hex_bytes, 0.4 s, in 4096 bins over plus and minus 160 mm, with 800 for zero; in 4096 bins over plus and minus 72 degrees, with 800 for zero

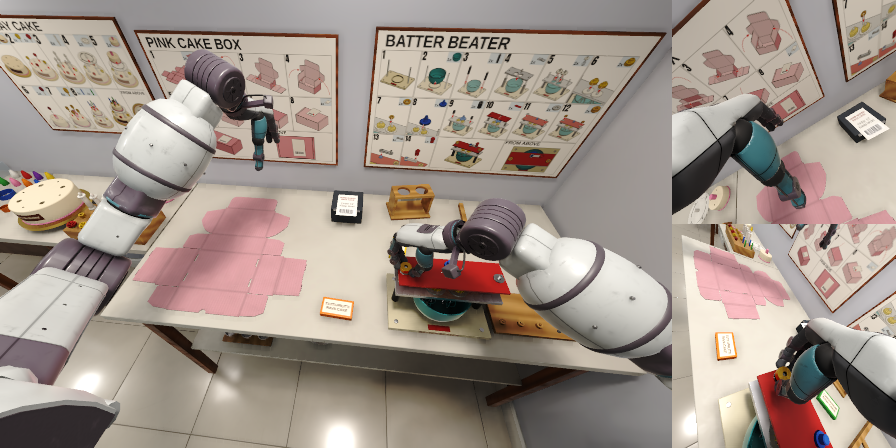R 180 556 375, 0 100 -1, -63 1 77, 19, tips 20 38 153, 34 77 154, 8 77 153. L -199 400 666, 0 100 0, -12 0 -99, 119, tips 21 13 152, 30 -130 154, 6 -130 154. Base. Camera 749, 0 73 68, 100 0 0

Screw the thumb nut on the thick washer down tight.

7F57FC8017F8807C55F788037C681D80681E80E7F680F80F800800800800800800000800800800800800800800800800800800800
